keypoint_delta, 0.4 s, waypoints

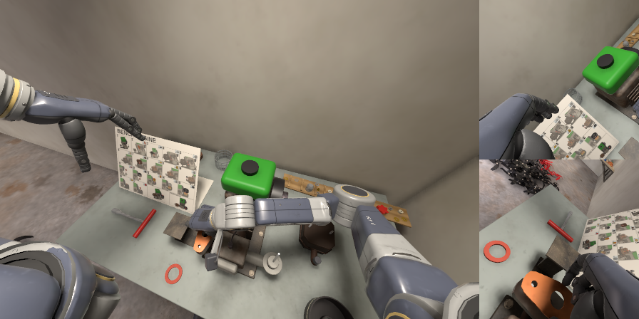R -109 549 180, 1 100 2, -95 1 32, 28, tips 16 17 107, 16 77 108, 6 44 65, -10 41 58, -22 41 52. L -271 239 251, 0 100 0, -56 0 -83, 96, tips 15 12 123, 21 -106 124, 4 -106 125, -13 -107 122, -28 -104 102. Base. Head 5 47. Camera 676, 0 73 68, 100 0 0

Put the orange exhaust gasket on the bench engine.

R500507500487500505516500495t499504499i501494499m500500500r500500500l500500500 L500500500 B500500500
